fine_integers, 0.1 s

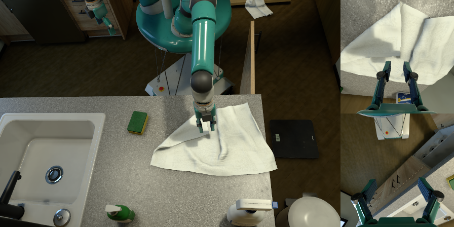R 435 59 1078, 0 0 -100, 0 100 0, 96. L 418 663 939, 12 18 -98, -84 55 0, 31. Camera 701 983 1821, -22 -46 -86, -75 64 -15
43529,5913,107753,1,-31406,0,9598,41821,66304,93898,-14031,25950,1484,3142

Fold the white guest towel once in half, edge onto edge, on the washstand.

43512,5908,107758,1,-31411,-1,9600,41614,65964,92752,-14030,25955,1478,3143
